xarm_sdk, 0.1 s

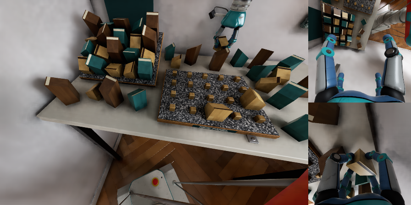R 511 -533 82, 1 0 -100, -11 -99 0, 39, tips 0 -25 123, 26 0 123, 0 27 123, -27 0 123. L 449 15 516, 0 0 -100, -89 -45 0, 126, tips 0 73 123, 73 0 123, 0 -73 123, -73 0 123. Base. Head -23 50. Camera 148 -30 282, 59 -25 -77, -39 -92 0
right.set_servo_cartesian([510.8, -533.3, 82.4, -180.0, -0.4, -6.5])
right.set_gripper_position(262)
right.move_thumb(0.0, -25.1, 122.8)
right.move_index(25.5, 0.0, 122.8)
right.move_middle(0.0, 27.1, 122.8)
right.move_ring(-26.7, 0.0, 122.8)
left.set_servo_cartesian([448.6, 14.7, 515.6, -180.0, -0.1, -63.2])
left.set_gripper_position(850)
left.move_thumb(0.0, 72.7, 123.1)
left.move_index(72.8, 0.0, 123.1)
left.move_middle(0.0, -72.8, 123.1)
left.move_ring(-72.8, 0.0, 123.1)
base.move(0.0, 0.0, 0.0)
head.move(-22.8, 49.9)

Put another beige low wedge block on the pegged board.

right.set_servo_cartesian([491.9, -518.3, 137.2, -180.0, -0.3, -8.8])
right.set_gripper_position(161)
right.move_thumb(0.0, -14.4, 118.8)
right.move_index(10.5, 0.0, 116.8)
right.move_middle(0.0, 11.4, 116.8)
right.move_ring(-12.0, 0.0, 117.6)
left.set_servo_cartesian([448.5, 14.9, 515.6, -180.0, -0.1, -63.1])
base.move(-0.3, 0.0, 0.0)
head.move(-22.7, 49.8)
